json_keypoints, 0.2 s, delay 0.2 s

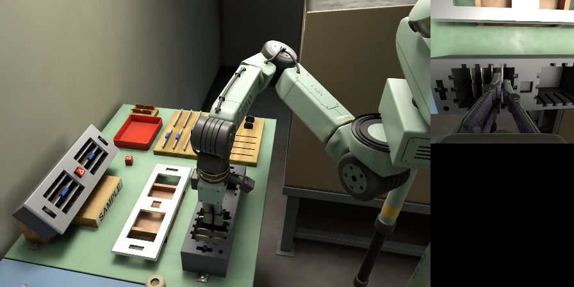R 563 96 47, 3 -7 -100, 0 -100 7, 2. Base. Camera 428 666 706, 18 -78 -61, -98 -21 -2
{"arm": {"points": [559.2, 104.7, 166.8, 563.4, 107.3, 46.4, 563.3, 85.3, 48.0]}, "base": [0.0, 0.0, 0.000]}

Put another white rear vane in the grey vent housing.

{"arm": {"points": [563.8, 104.3, 149.2, 564.1, 105.8, 28.8, 564.2, 85.9, 30.2]}, "base": [-0.1, 0.0, 0.000]}
